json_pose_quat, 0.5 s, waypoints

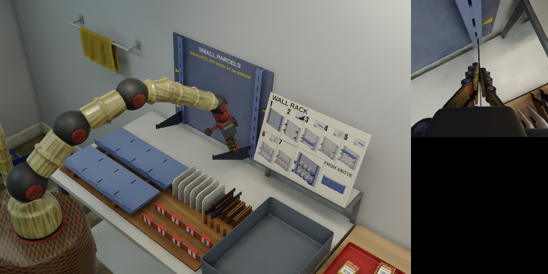R 884 181 129, 33 2 -94, 1 -100 -2, 3. Camera 93 -1260 1425, 33 73 -60, 91 -41 1
{"arm": {"position": [0.884, 0.181, 0.129], "rotation": [0.012, -0.985, -0.002, -0.170], "gripper": 0.003}}

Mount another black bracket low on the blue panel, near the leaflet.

{"arm": {"position": [0.887, 0.181, 0.127], "rotation": [0.011, -0.984, -0.002, -0.176], "gripper": 0.000}}
